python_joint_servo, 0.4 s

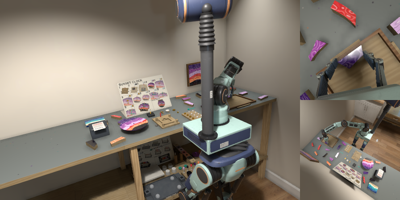R joints 63 72 37 43 -30 59 -19, 537 -544 32, 24 -6 -97, -36 -93 -3, 95. Torso joints 363. Base. Camera -759 670 648, 88 -34 -33, -39 -91 -11
arm.servo_j([1.095, 1.260, 0.640, 0.756, -0.524, 1.032, -0.331])
arm.gripper.move(0.095)
torso.move(0.363)
base.move(0.000, 0.000, 0.000)

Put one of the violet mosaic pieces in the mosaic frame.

arm.servo_j([1.096, 1.258, 0.641, 0.758, -0.523, 1.031, -0.332])
arm.gripper.move(0.110)
